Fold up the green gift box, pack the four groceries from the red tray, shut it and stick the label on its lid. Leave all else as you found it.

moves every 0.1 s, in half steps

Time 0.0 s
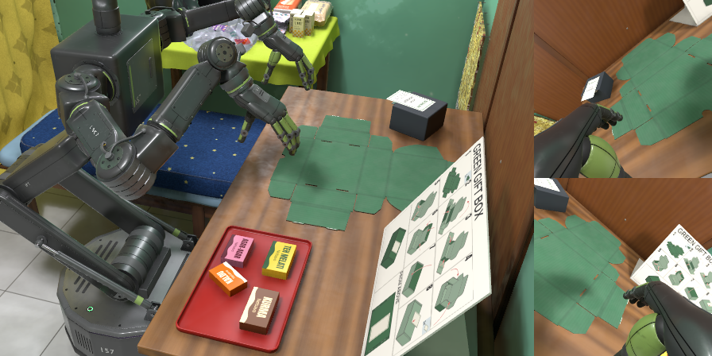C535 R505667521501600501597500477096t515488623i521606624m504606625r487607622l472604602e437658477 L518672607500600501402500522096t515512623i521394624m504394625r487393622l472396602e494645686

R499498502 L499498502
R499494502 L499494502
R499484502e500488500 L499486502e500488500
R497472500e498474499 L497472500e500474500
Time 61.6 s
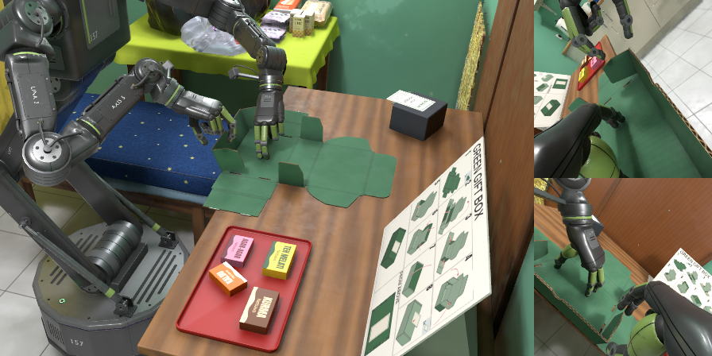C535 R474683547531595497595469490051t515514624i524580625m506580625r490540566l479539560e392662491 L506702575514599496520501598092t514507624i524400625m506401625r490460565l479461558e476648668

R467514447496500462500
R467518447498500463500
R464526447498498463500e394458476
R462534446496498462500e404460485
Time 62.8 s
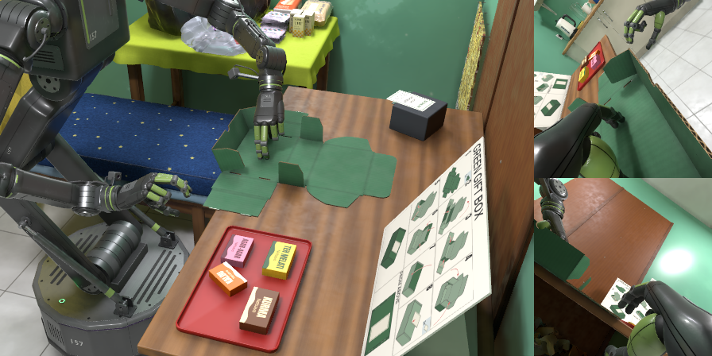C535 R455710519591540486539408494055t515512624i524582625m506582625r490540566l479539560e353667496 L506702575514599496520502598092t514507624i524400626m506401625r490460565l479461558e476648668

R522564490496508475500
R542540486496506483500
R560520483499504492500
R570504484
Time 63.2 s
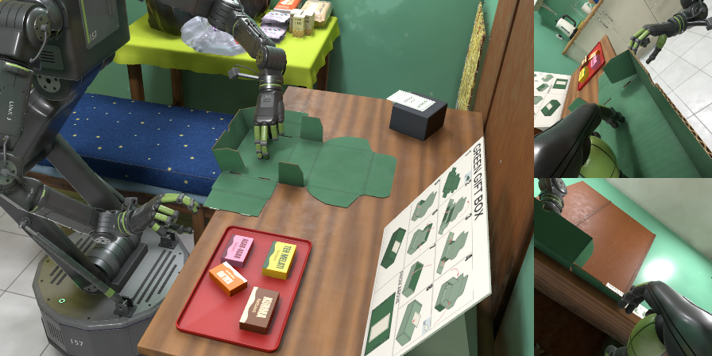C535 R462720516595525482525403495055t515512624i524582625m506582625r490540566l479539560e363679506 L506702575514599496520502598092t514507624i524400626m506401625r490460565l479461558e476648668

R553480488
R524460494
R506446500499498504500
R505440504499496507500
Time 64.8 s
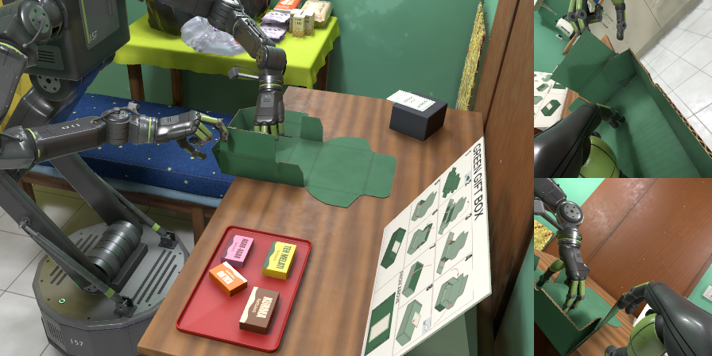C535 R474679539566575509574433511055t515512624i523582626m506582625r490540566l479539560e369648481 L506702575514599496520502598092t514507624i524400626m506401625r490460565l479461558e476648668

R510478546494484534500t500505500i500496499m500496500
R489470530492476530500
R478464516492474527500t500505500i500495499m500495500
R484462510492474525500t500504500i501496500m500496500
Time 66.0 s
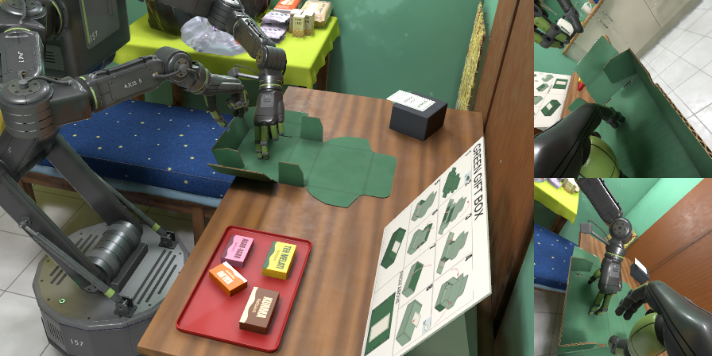C535 R486666545525597505569479569029t515525625i524568626m506570625r490540566l479539560e400626479 L506702575514599496520502598092t514507624i524400626m506401625r490460565l479461558e476648668

R581510483487464499500t500501500i500499500m501500500
R580510485489466501500t500506498i500497499m500498499r500500499l500500499
R564508487492472501500t500502500i500499500m500498500r499500500l501500500e559500533
R533504492494484500500t500504499i500498500m500498500r500500499
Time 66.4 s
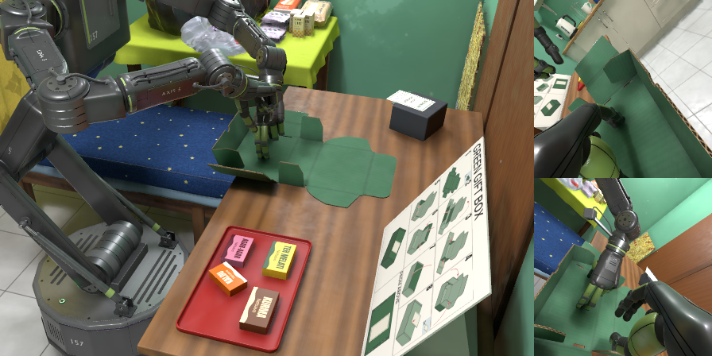C535 R501668542523597503550485585021t515529624i524565625m506567624r490540566l479539559e414627486 L506702575514599496520502598092t515508624i524400626m506401625r490460565l479461558e476648668

Rt500507498i500497499m500497499r500500498l500501498
Rt500499500i500500501m500499500r500500501l500501500
Rt500501500i500499500m500499500r500501500
Rt500504500i499498500m500498500r500501498l500500499
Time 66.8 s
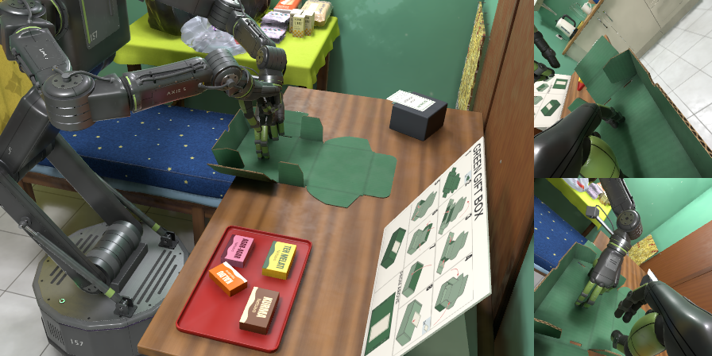C535 R502668542523597502548486587017t515532623i524564625m506565624r490540565l479540559e415627487 L506702575514599496520502598092t515507624i524400626m506401625r490460565l479461558e476648668

R508504499t500497501i500501500m500500501r500500501l500499501
R530522487496498499500r500499501
R556542472490494496500
R567554469487492497500
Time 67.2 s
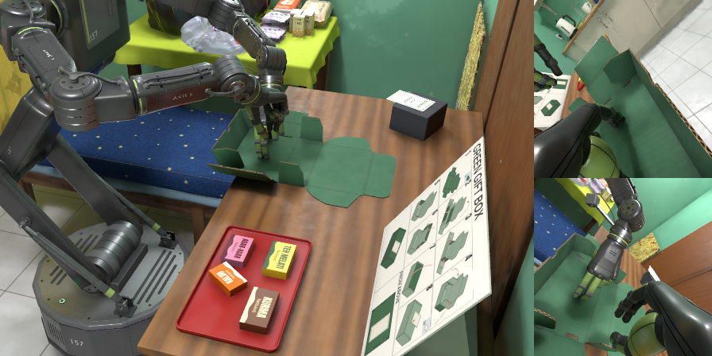C535 R508672538525597499546489588021t515529624i524565625m506565625r490540566l478539560e419629489 L506702575514599496520502598092t514507624i524400626m506401625r490460565l479461558e476648668

R565556469489492498500t499500500
R551556475490496499500t500505499i500497499m500497499r500500499l501501499
R534556485493498499500t500502500i500498500m500498500r500501500l501500500
R524552494t501505499i500497499m500497499r500500499l500500499
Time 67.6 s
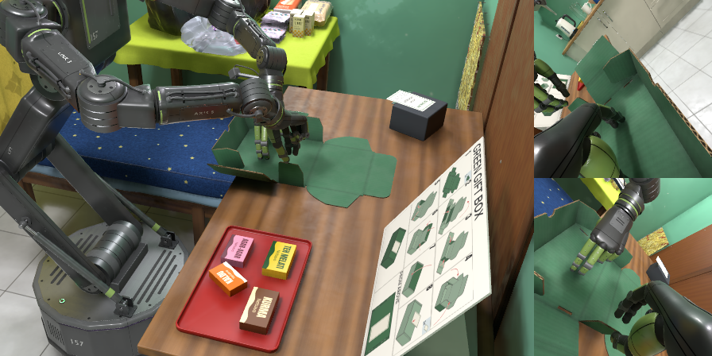C535 R519684533525597494542495590017t515532624i524563625m506563625r490540566l479539559e427634498 L506702575514599496520502598092t515507624i524400626m506401625r490460565l479461558e476648668

R516548500t500501500i500498500m500497500r500500501l500500501
R510542504t500502500i500499500m500499500r499500500l500501500
R509534505t500500501i500499501m500499501r500500501l500500501e506510511
R507520504t500503500i500499500m500499500r500500499l500500499
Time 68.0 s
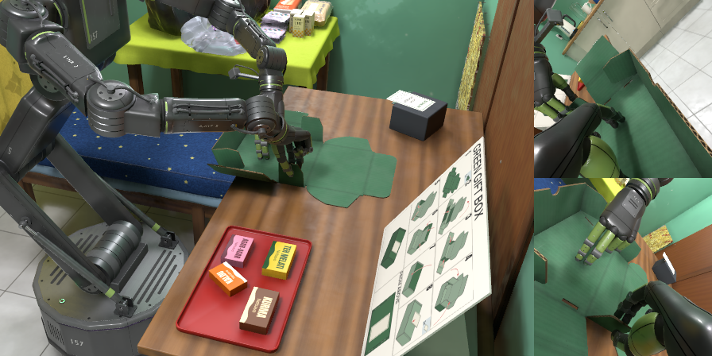C535 R521693533526596494542495590013t515533624i524562625m506561625r490540566l479539560e429638501 L506702575514599496520502598092t515508624i524400626m506401625r490460565l479461558e476648668

Rt500500501m500499500r501500500l500499500
Ri500499500
Rt500503500i500496500m500496500l501500500
Rt500506499m500495500r499500500
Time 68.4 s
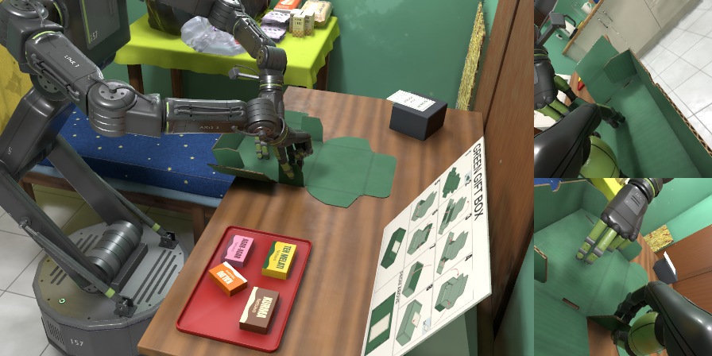C535 R521694533526596493542495590009t515535625i524559625m506559625r491540566l479539560e429638501 L506702575514599496520502598092t515507624i524400626m506401625r490460565l479461558e476648668

Rt500506500i500495500m500495500
Rt500504500i500496500m500495500
Rt500499500i500496500m500495500
Ri500495500m500500499
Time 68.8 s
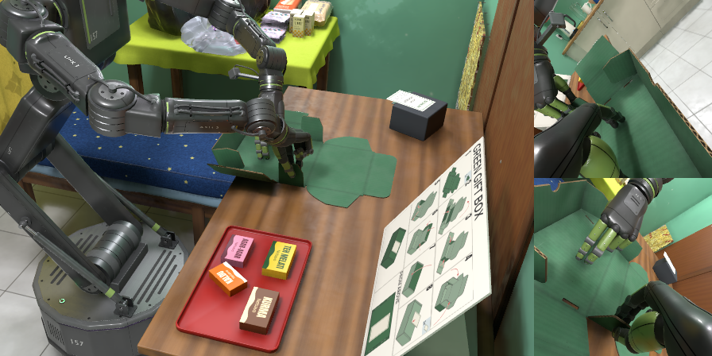C535 R521694533526596493542495590002t515537625i524554625m507554626r490540566l479539559e429638501 L506702575514599496520501598092t515507624i524400626m506401625r490460565l479461558e476648668

Rt500506498i500499499m500498498
Rt501515496i499497498m499497498r500501498l500500498
Rt502519494i498496497m499492497r500500497
Rt502518494i498493497m499491496l501500497
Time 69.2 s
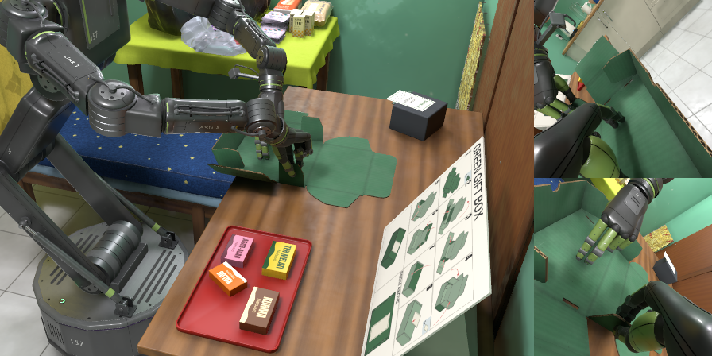C535 R521694533526596493542495590000t515541624i523553625m506555625r490540564l479539558e429638501 L506702575514599496520501598092t515507624i524400626m506401625r490460565l479461558e476648668

Rt502516494m499490495r500500497
Rr500500497l501501497
hold
Rm500490495r500500497l500500498
Rl500500498
R503500500t502519492i498492497m500488494r500501497l500500498
R496496505500500497500t504531484i497486493m499483490l500501498
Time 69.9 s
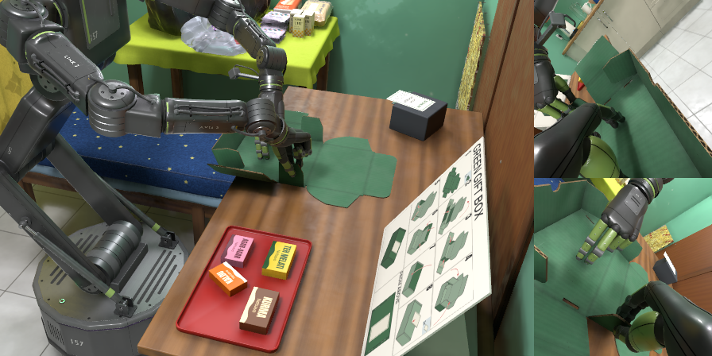C535 R521694533526596493542495590000t515541624i523553625m506555625r490540559l479540553e429638501 L506702575514599496520501598092t515507624i524400626m506401625r490460565l479461558e476648668

R486490507500500494500t506538477i496482491m498479487
R476486509498500493500t506539477r500501499l500501499
R470486511498500493500m499479487l500501499
R461492514498502493500t507538477r500501499
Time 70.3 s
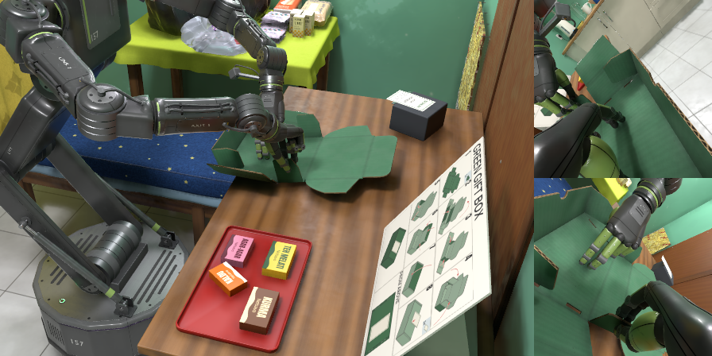C535 R517692535532594492542494591000t514541624i523552624m506554624r490541557l478541552e424638496 L506702575514599496520502598092t515508624i525400626m506401625r490460565l479461558e476648668

R457500516499502492500r500501499
R456506517501500493500
R452518519500500494500
R452530519498500496500e466502478
